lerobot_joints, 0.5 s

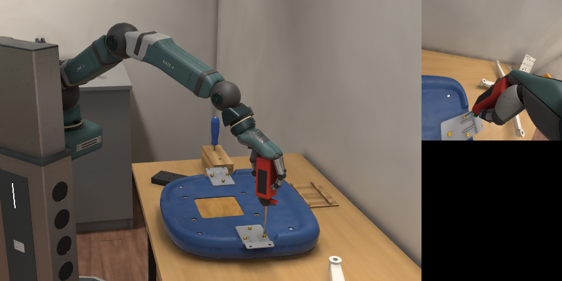R joints 94 48 63 29 5, 21 -742 223, 5 -4 -100, -14 -99 3, 36, tips 15 21 124, 22 70 125, 5 72 125. Torso joints 560. Base. Camera -1140 -1266 787, 81 48 -34, 52 -85 3
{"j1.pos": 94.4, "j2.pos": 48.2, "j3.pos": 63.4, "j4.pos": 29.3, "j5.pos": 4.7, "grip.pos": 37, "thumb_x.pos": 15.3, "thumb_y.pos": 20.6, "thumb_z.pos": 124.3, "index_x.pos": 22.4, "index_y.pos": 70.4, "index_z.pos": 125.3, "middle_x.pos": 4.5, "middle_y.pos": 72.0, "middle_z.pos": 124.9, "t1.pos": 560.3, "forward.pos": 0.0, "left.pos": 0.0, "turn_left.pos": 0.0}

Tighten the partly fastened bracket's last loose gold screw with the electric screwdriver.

{"j1.pos": 94.6, "j2.pos": 48.7, "j3.pos": 63.4, "j4.pos": 29.3, "j5.pos": 5.8, "grip.pos": 21, "thumb_x.pos": 18.2, "thumb_y.pos": 58.5, "thumb_z.pos": 110.3, "index_x.pos": 20.5, "index_y.pos": 44.2, "index_z.pos": 116.1, "middle_x.pos": 3.8, "middle_y.pos": 57.6, "middle_z.pos": 119.9, "t1.pos": 559.9, "forward.pos": 0.0, "left.pos": 0.0, "turn_left.pos": 0.0}
